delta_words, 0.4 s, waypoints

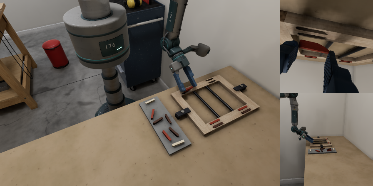R 244 569 571, 44 59 -68, 88 -14 45, 51. Base. Camera 628, -3 73 68, 100 5 0

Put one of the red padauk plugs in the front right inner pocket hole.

R left 1 down 4 tipaway 3 tipright 7 close 9 B500500500
